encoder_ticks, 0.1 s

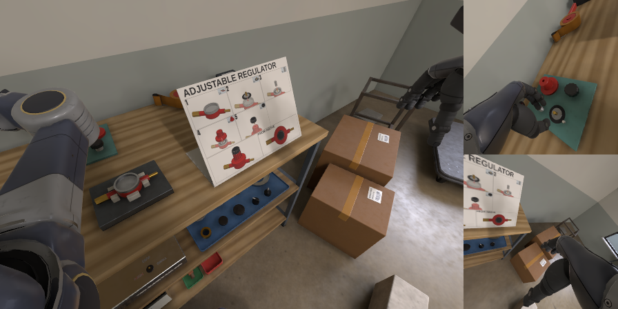R joints 47 96 -37 93 71 -115 34, 481 -255 292, 0 0 -100, 100 0 0, 96, tips 15 -12 123, 21 106 124, 4 106 125, -13 107 122, -28 104 102. L joints 37 99 91 45 -62 -85 -72, 464 676 117, 0 -1 -100, -98 -17 1, 26, tips 15 -26 124, 23 -67 125, 6 -67 126, -10 -40 66, -22 -39 59. Torso joints 489. Base. Head 12 44. Camera 114 19 494, 70 15 -70, 21 -98 0
2583,3142,1632,3106,2852,737,2436,96,15,-12,123,21,106,124,4,106,125,-13,107,122,-28,104,102,2471,3177,3081,2559,1343,1083,1227,26,15,-26,124,23,-67,125,6,-67,126,-10,-40,66,-22,-39,59,489,0,0,2048,2185,2549

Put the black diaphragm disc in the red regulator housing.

2584,3141,1632,3108,2852,737,2436,96,15,-12,123,21,106,124,4,106,125,-13,107,122,-28,104,102,2476,3165,3081,2547,1353,1098,1231,25,15,-27,125,23,-67,125,6,-67,126,-10,-40,66,-21,-39,60,490,0,0,2048,2185,2549
